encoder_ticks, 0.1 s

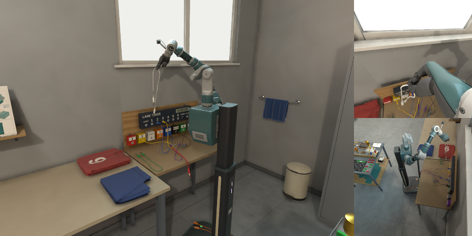R joints 145 25 -96 64 -89 98 -87, 576 -115 1498, 38 35 -86, 66 -75 -1, 0, tips 15 40 125, 22 47 124, 8 48 125, -10 43 56, -22 42 51. Torso joints 707. Base. Camera -601 1145 1556, 59 -76 -26, -79 -61 0
3696,2338,951,2781,1031,3158,1057,0,15,40,125,22,47,124,8,48,125,-10,43,56,-22,42,51,707,0,0,2048

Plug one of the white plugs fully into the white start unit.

3696,2338,951,2781,1031,3158,1057,0,17,62,116,21,38,121,6,39,120,-11,42,56,-21,41,52,707,0,0,2048
